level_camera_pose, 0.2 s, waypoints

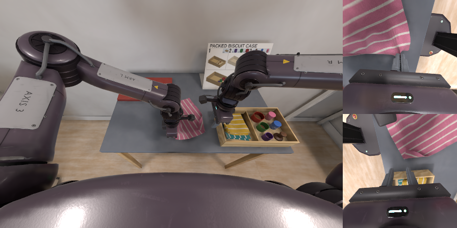R 194 462 266, -4 100 0, 1 0 100, 34. L 6 562 251, 4 100 0, -1 0 -100, 2. Base. Head 0 56. Camera 624, 0 83 56, 100 0 0
R548616316496600500501500600034 L501641313504600500499500400002 B500500500 E500500

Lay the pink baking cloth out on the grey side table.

R549616316 L500643310504600500507500400003
